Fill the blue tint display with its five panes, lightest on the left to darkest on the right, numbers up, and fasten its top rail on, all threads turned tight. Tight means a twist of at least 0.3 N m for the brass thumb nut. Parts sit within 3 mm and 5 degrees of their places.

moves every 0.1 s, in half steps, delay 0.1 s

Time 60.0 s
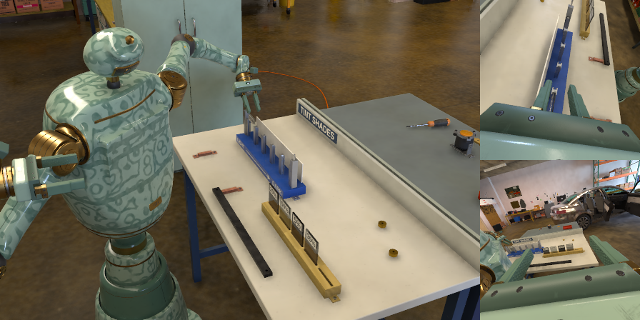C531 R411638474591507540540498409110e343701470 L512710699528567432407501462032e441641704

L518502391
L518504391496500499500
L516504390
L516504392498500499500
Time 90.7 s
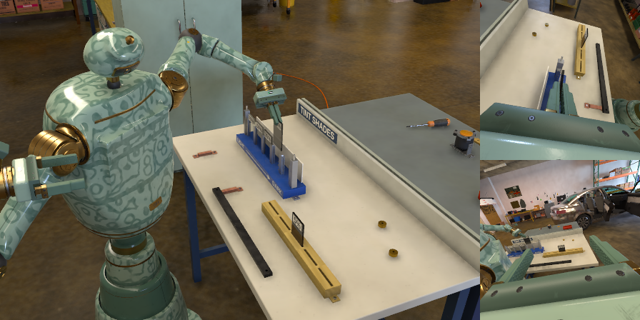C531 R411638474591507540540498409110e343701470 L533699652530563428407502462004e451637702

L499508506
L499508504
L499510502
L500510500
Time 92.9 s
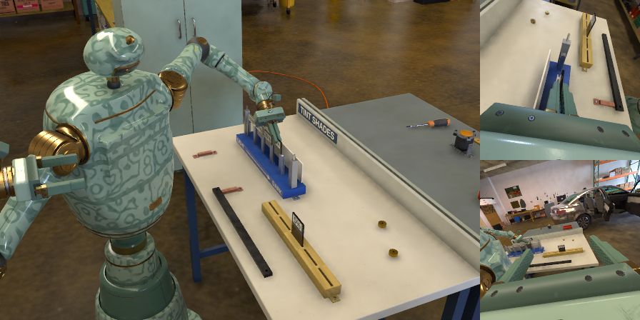C531 R411638474591507540540498409110e343701470 L533720653530562428407501462004e458646702

L498516500
hold
hold
hold
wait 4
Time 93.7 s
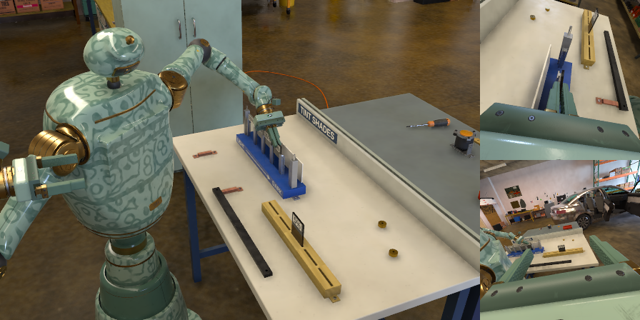C531 R411638474591507540540498409110e343701470 L533723653530563428407501462004e458646702

L500498498500500500528
hold
hold
hold
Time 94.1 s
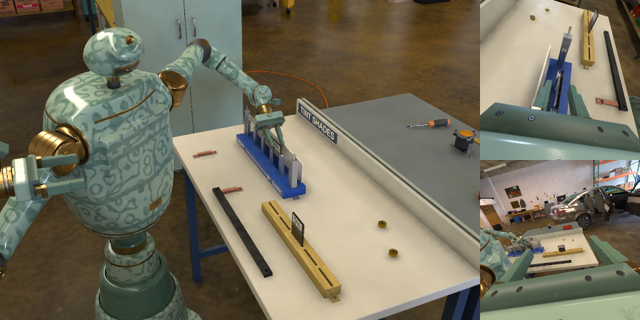C531 R411638474591507540540498409110e343701470 L532722653530563428408501462032e458646702

hold
hold
L498488500
L500472500
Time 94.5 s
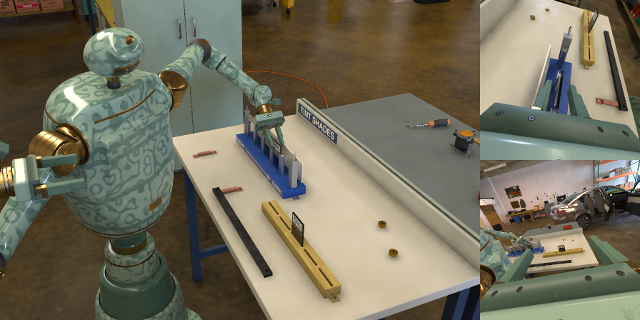C531 R411638474591507540540498409110e343701470 L532721653530563428407501462032e458646702

L501448494
L501434479
L502448446
L505474415
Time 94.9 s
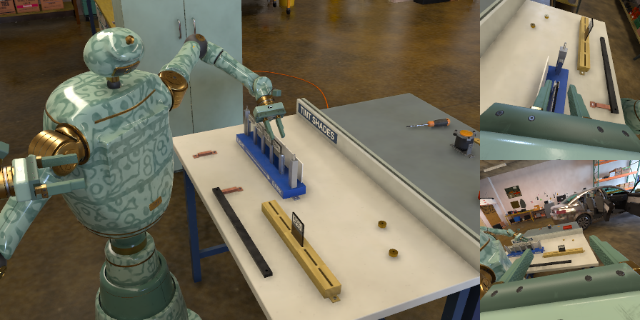C531 R411638474591507540540498409110e343701470 L533710647530563428408501462032e455641702

L509494395
L508504391498502499500
L506506394
L506504394498500500500
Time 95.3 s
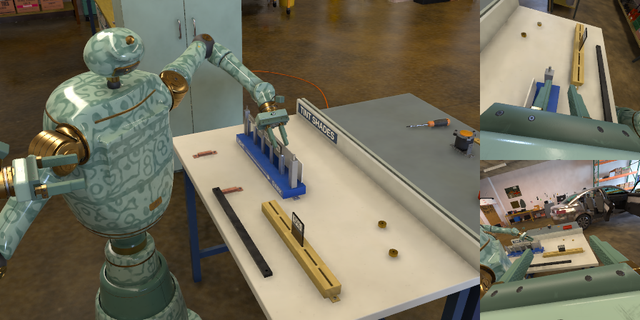C531 R411638474591507540540498409110e343701470 L534710628530562428407501463032e463641700

L506504394
L507506396
L507506398
L509504395
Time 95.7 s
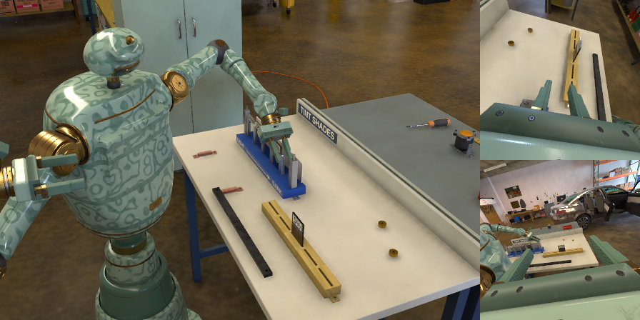C531 R411638474591507540540498409110e343701470 L536711605529562427407501464032e476645695

L511504397498498499500
L513502398
L513504394e552604439
L512506393
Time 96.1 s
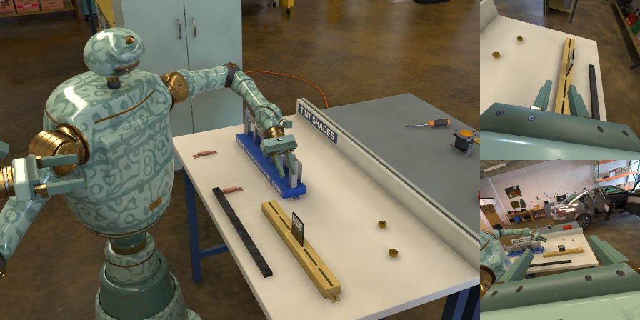C531 R411638474591507540540498409110e343701470 L538713579529561426407500464032e490671684

L510508393
L511512395
L510524401
L510536411500498498500
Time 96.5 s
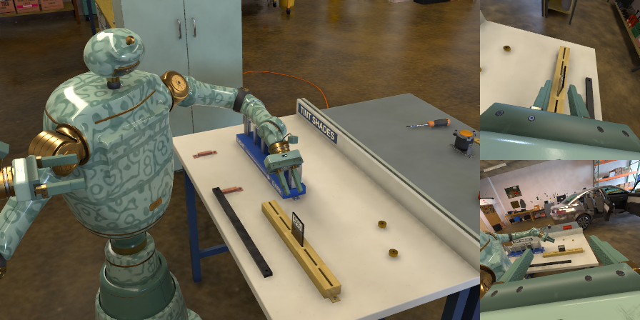C531 R411638474591507540540498409110e343701470 L540715559529561426407500464032e498683670

L509550434
L507562457
L506554480
L503538493
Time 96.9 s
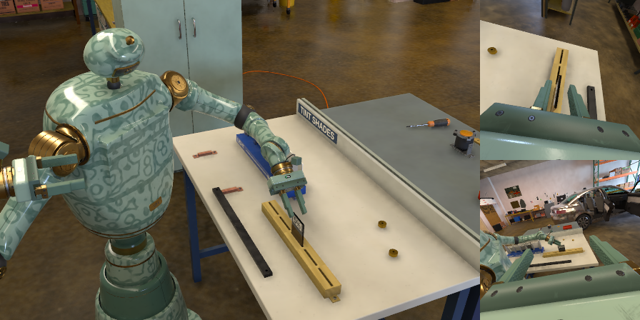C531 R411638474591507540540498409110e343701470 L542727546530561426407500463032e500695654

L502520500
hold
hold
L500500500
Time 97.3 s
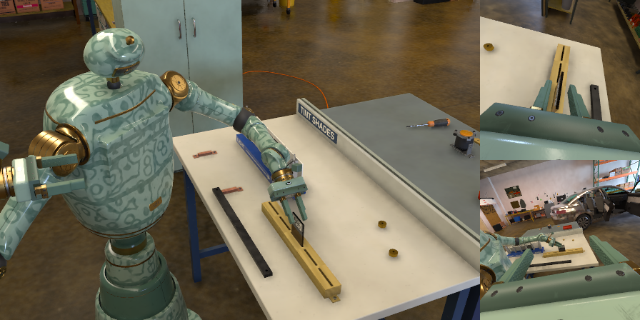C531 R411638474591507540540498409110e343701470 L542730546530561427407501463032e500696653

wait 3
L498502500
L498504500500500500468
hold
hold
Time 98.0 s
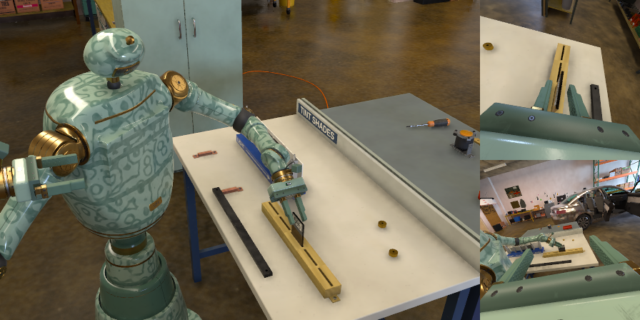C531 R411638474591507540540498409110e343701470 L542730546530561427407501463004e499696653

hold
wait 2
L500488500
L500472502
L503446503
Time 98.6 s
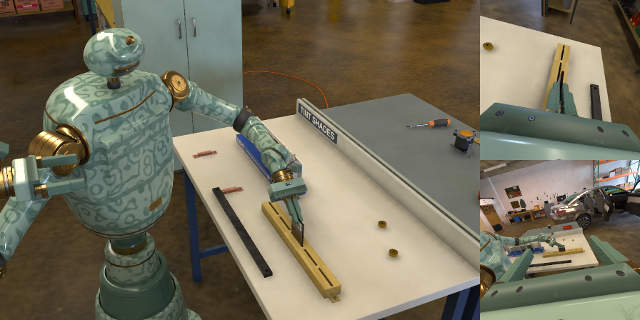C531 R411638474591507540540498409110e343701470 L542729545530561427407501463004e500696653

L506424509
L525418527
L539424546
L539436569
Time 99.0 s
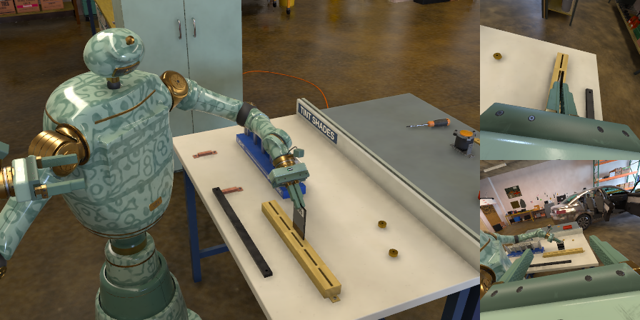C531 R411638474591507540540498409110e343701470 L544716548530561427407501463004e503690655

L524446585
L504458596
L484466600
L474472602
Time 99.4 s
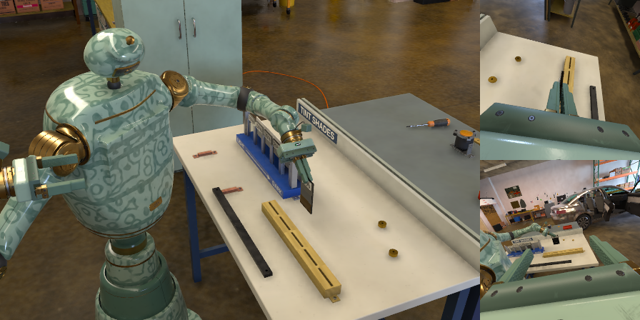C531 R411638474591507540541498409110e343701470 L550704565530561427407501463004e500679669

L470476601
L468478602
L468478600500502502500
L468478600e427378550
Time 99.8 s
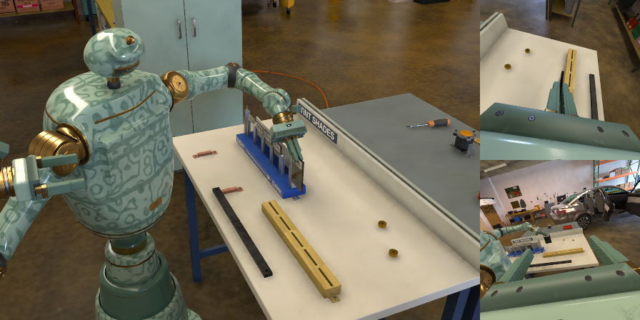C531 R411638474591507540541498409110e343702470 L543697590530561426407501463004e484655691

L468478600e422392536
L470476601e415422532
L471478603e414452528
L476480602502502500500e418474525
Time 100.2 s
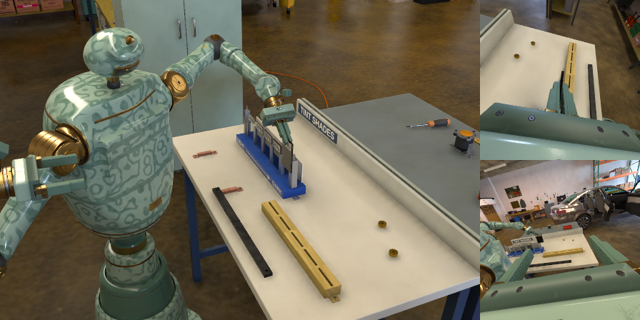C531 R411638474591507540540498409110e343701470 L537692611530561427407501462004e466637698

L484490598
L509516574
L534536548
L536538524
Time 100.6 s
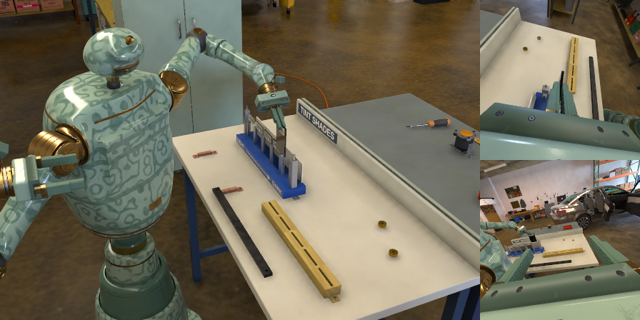C531 R410638474591507540540498409110e343701470 L536692629530561427407502463004e459638701

L525526511
L511512504
L502504501
hold
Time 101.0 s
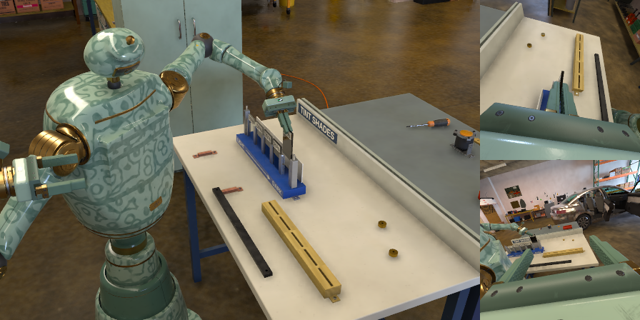C531 R411638474591507540540498409110e343701470 L541697631530561427407501463004e462641700

hold
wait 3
L500502502
L499506506498498500500
L498508509
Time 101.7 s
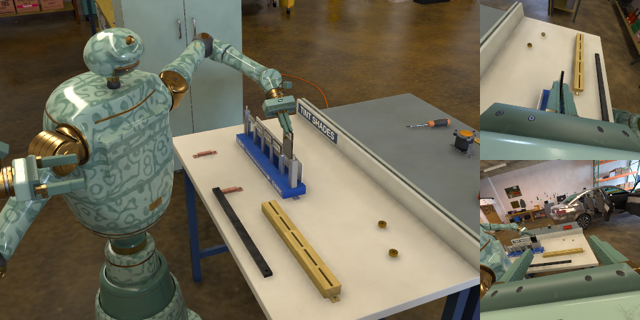C531 R411638474591507540540498409110e343701470 L541697632530561427407501463004e462641700

L497508507
L499510504
L500512502
L500510500
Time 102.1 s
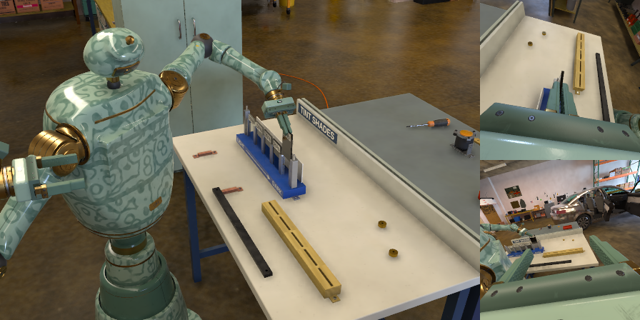C531 R411638474591507540540498409110e343701470 L540700633531561427407501462004e462641700

L500508500
L500510500
L500510500
L498510500
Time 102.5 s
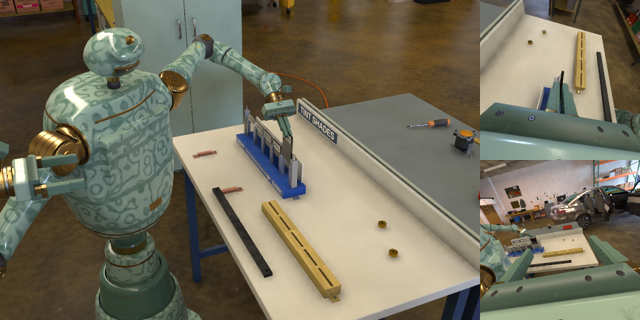C531 R411638474591507540540498409110e343701470 L541702633531561427407501462004e463642700

L498508500
hold
hold
hold
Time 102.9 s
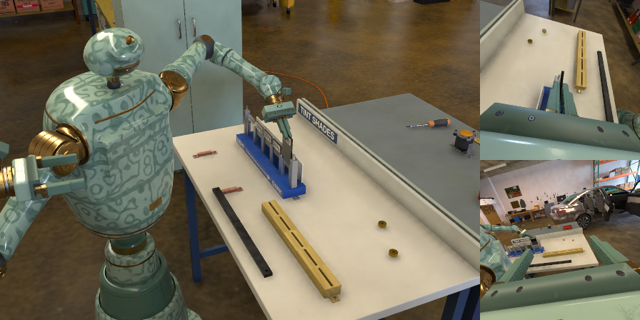C531 R411638474591507540540498409110e343701470 L540704633531561427408501462004e463642700

L500510500
L500522500
L500538498
L498552500
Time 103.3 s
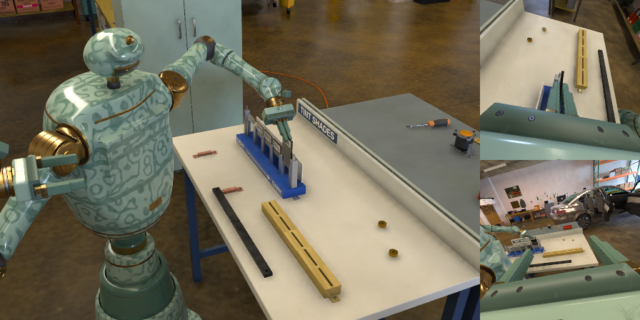C531 R411638474591507540540498409110e343701470 L541707633531561427407501462004e464643700

L498560500
L498558500
L498544499
L498530500
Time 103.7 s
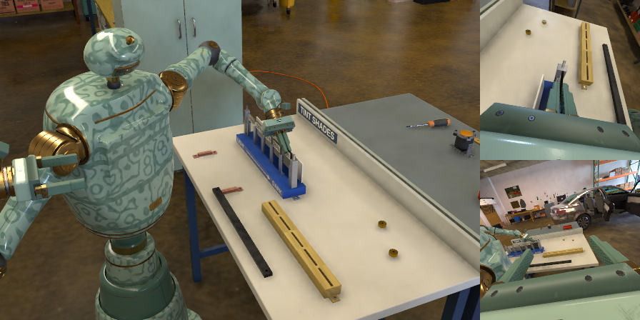C531 R411638474591507540540498409110e343701470 L541720633531561427408501462004e468649699

hold
hold
hold
L498500499498500500528
hold
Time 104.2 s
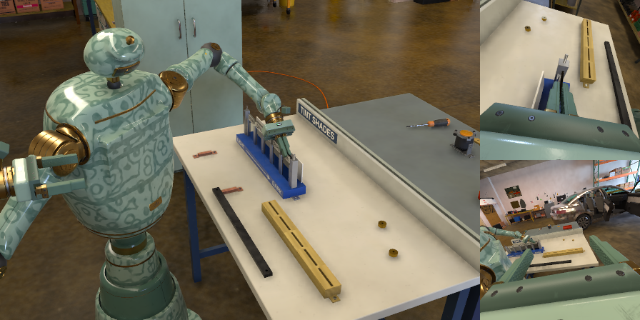C531 R411638474591507540540498409110e343701470 L541722633531561427407501462004e469649699

L500498500500500500500
hold
hold
hold
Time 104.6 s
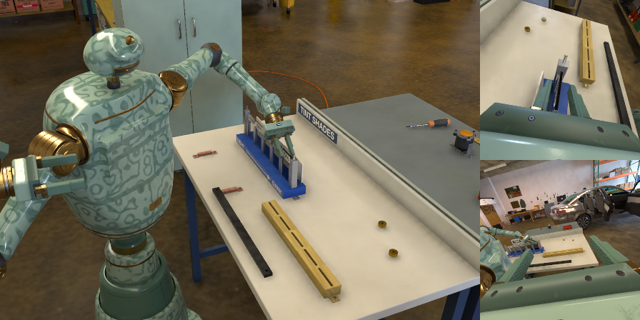C531 R411638474591507540540498409110e343701470 L540722633531561427407501462032e469649699

hold
hold
L500486500
L500476500
L498480500
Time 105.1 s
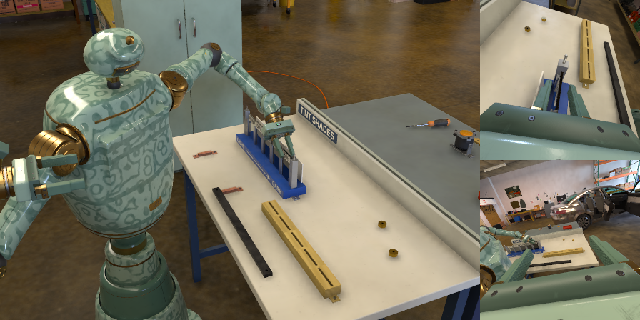C531 R411638474591507540540498409110e343701470 L541720633531561427407501462032e468648699

Le503484497
Le511480493
L500502500e511480493
L500500500498500500500e511484493
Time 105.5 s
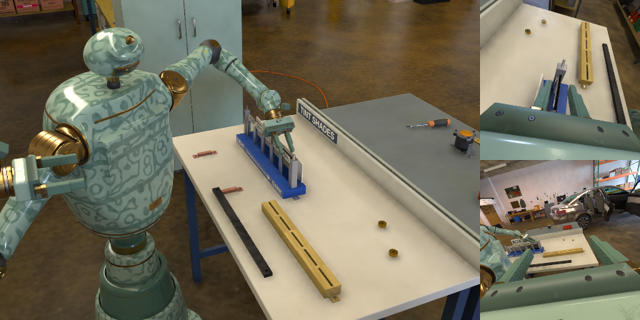C531 R411638474591507540540498409110e343701470 L540718633531561427407501462032e469646699

Le514480491
L498498500500500500514
L494474491e501470494
L487444478
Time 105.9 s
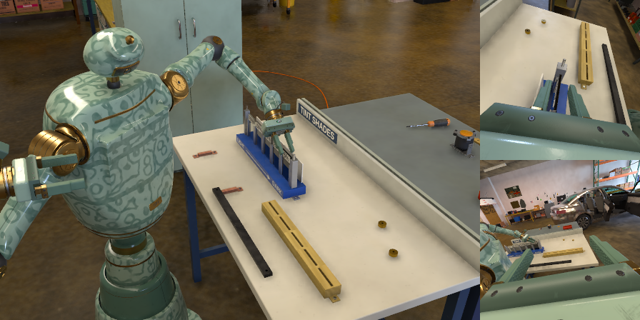C531 R411638474591507540540498409110e343701470 L540718633530561427407501462043e471642697

L467460454
L448496428
L439524414502500500500
L438534412
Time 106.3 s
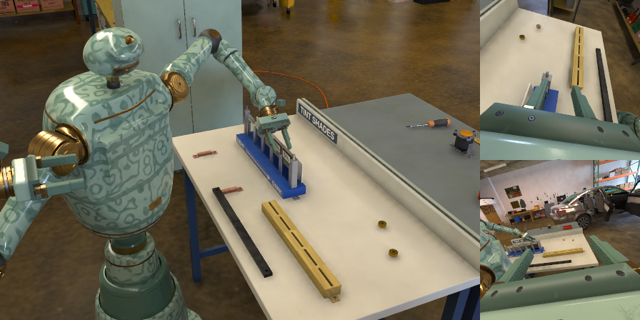C531 R411638474591507540540498409110e343701470 L532713621531561427407501462046e471636696

L439536414500500502500
L439536414500500502500
L442538417
L444540418e543576484
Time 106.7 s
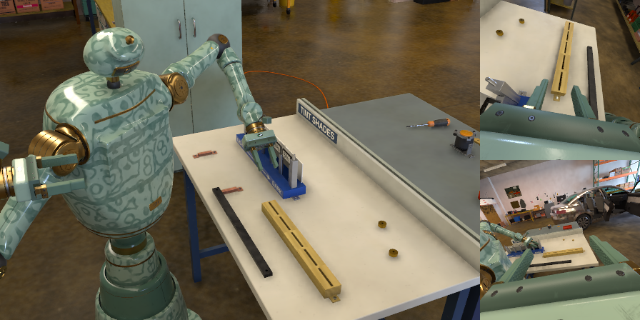C531 R411638474591507540540498409110e343701470 L519721602530562428407501462046e482642691

L449542423500498500500e509634502
L448546428e476676503
L446550424502500500500
L443552421502500501500
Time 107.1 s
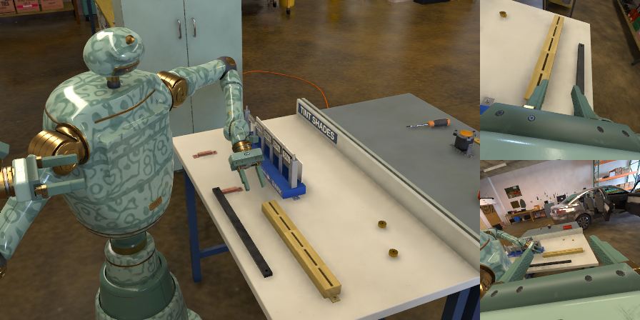C531 R411638474591507540540498409110e343701470 L509730587530563428407501462046e481665692

L447550424
L456554436
L470550460
L486540483
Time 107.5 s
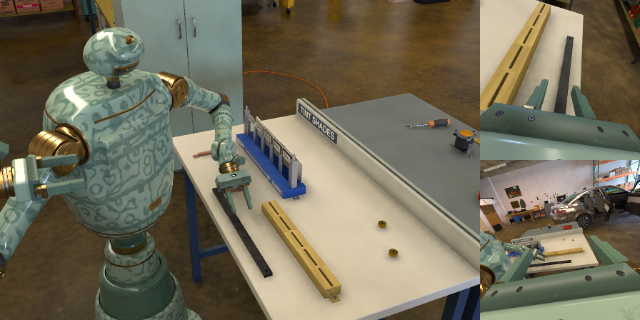C531 R411638474591507540540498409110e343701470 L497743571529564429407501463046e473700680

L498524499
hold
L500502502
hold
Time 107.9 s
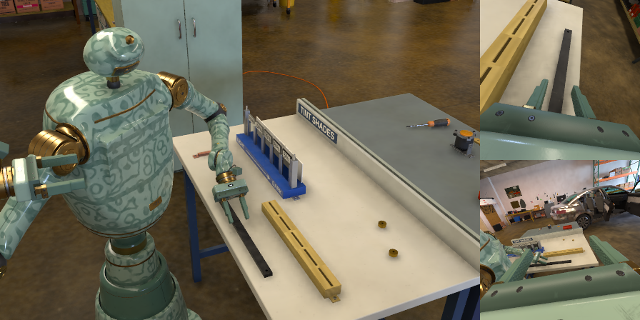C531 R411638474591507540540498409110e343701470 L496748570529564429407501463046e472702680

hold
L500508500502500501500
L498516500
L498526500502502501500e490514494
L498530500e488516494
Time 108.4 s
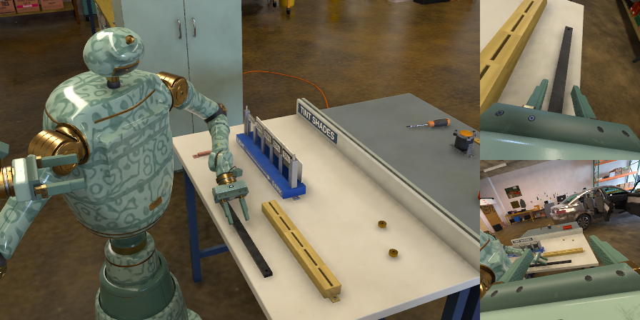C531 R411638474591507540540498409110e343701470 L496750570529565430407501463046e471703679

L500528500502500500500e492512494
L500520500
hold
hold
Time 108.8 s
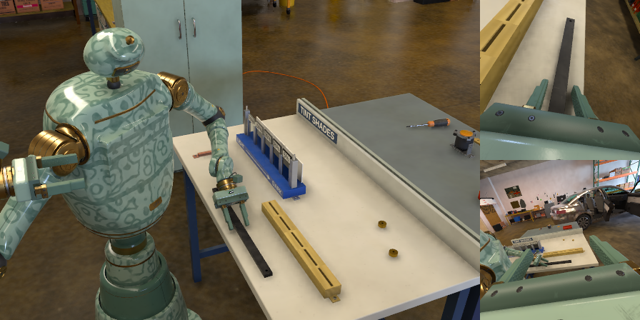C531 R411638474591507540540498409110e343701470 L496756570528566430407501463046e470705678

hold
L500500500500500500460
L500500500500500500460
L500500500500500500462
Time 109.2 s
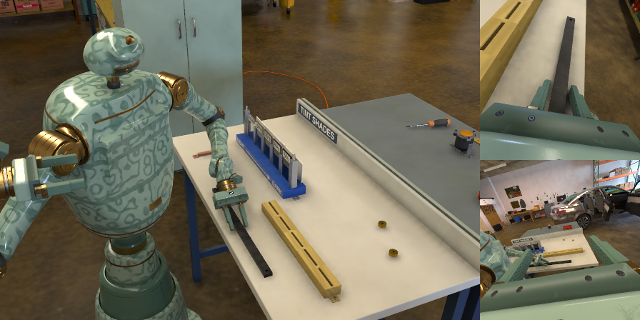C531 R411638474591507540540498409110e343701470 L496756570528566430407501463026e470705678

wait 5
L500500502
hold
hold
L500488502
L501474504
L505450513
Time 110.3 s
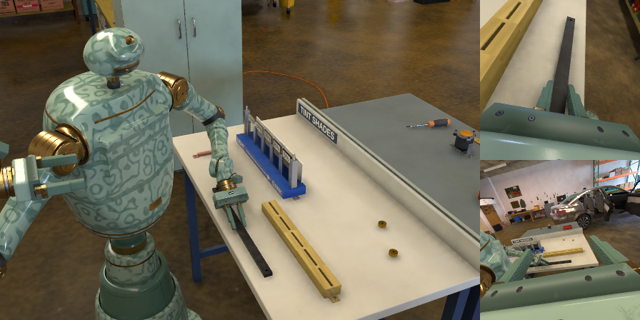C531 R411638474591507540540498409110e343701470 L496754570528566430407501463026e471704679

L509432531
L517432556
L525440574
L525452574498500500500
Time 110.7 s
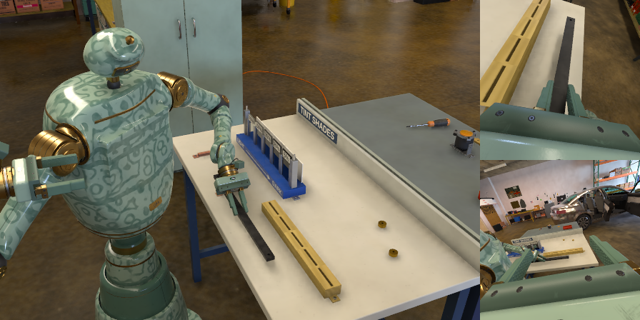C531 R411638474591507540540498409110e343701470 L499743577529566431407501463026e475692685

L522462567
L518466559
Re498500500 L515466554500502500500e542352486
L514468552
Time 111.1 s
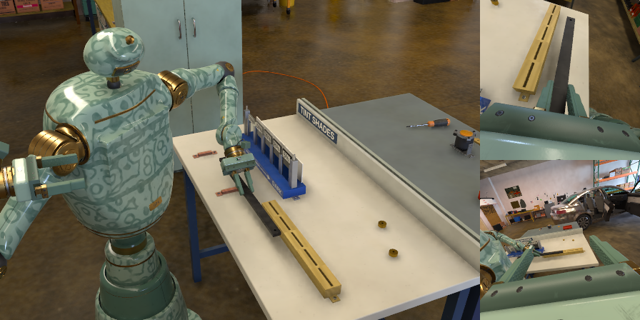C531 R411638474591507540540498409110e343701470 L504733593529565430407501463026e484654691

L519468557
L517470558500500500500
L516472552
L518474549
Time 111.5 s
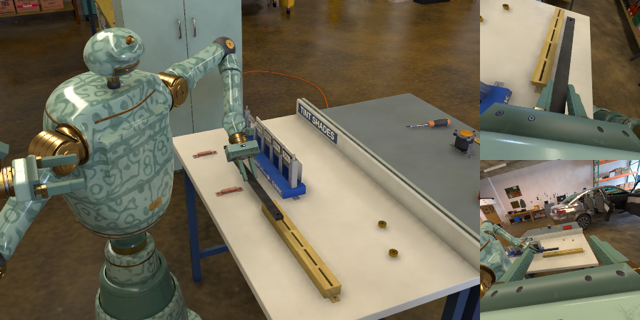C531 R411638474591507540540498409110e343701470 L508726605529565429407501463026e477639693

L518474549502500500500
L520472551
L520468551e425512530
L520466551e430508524
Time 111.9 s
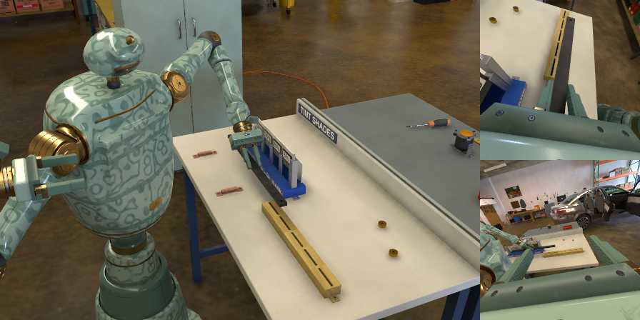C531 R411638474591507540541498409110e343701470 L512720616529565430407501463026e462639700

L523462564500500498500e430504518
L529454580
L531450589
L529454592
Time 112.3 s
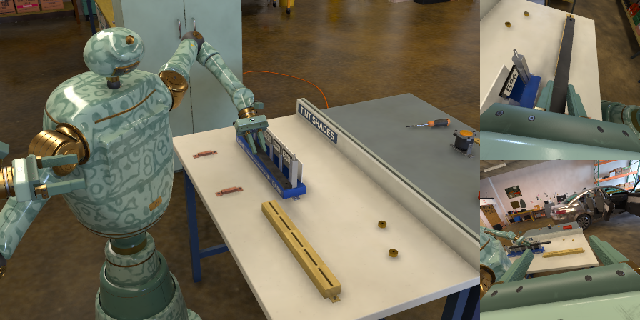C531 R411638474591507540541498409110e343701470 L516713628529565429407501463026e451639703

L526462595
L523474597
L518488605498498499500
L512500604
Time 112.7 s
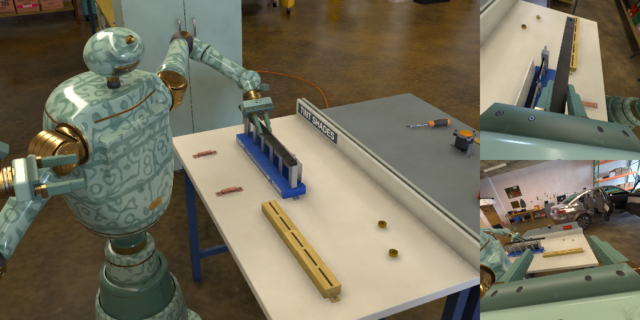C531 R411638474591507540540498409110e343701471 L521704651529564429407501463026e441640704

L510510596
L511516582
L513518555
L512520526
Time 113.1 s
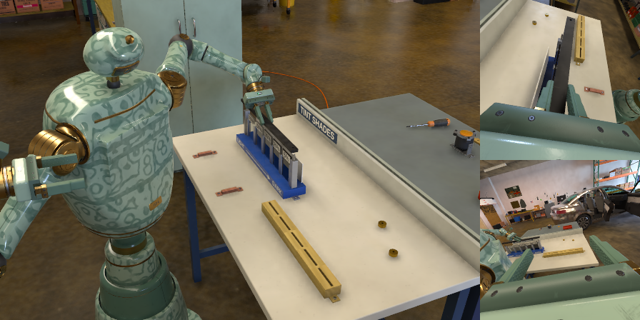C531 R411638474591507540540498409110e343701471 L523707670530563428407501462026e442643704

L508514508
hold
L500500500
hold
